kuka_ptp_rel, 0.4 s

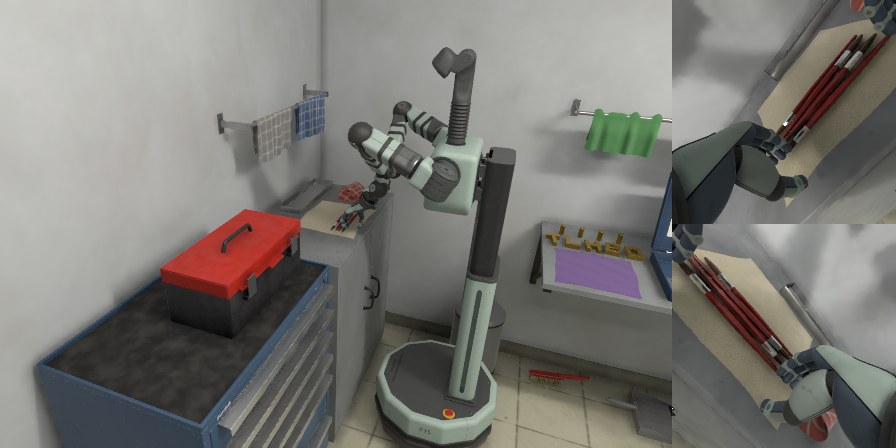R joints 114 32 45 138 60 44 10, 402 -173 934, -1 0 -100, 100 -4 -1, 34, tips 12 16 104, 18 62 105, 3 63 105, -10 63 102. L joints 116 -5 51 125 64 30 36, 406 28 932, 0 0 -100, -100 0 0, 34, tips 12 -16 104, 17 -63 106, 3 -62 106, -10 -63 102. Torso joints 797. Base. Camera -88 1589 1734, 31 -85 -44, -94 -35 2

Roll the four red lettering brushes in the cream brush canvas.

R: PTP_REL {A1 -0.72, A2 -0.29, A3 -0.21, A4 -0.47, A5 -0.38, A6 0.57, A7 -0.22}
R: GRIP(34.0)
L: PTP_REL {A1 -0.16, A2 0.20, A3 -0.23, A4 -0.27, A5 -0.31, A6 0.14, A7 -0.51}
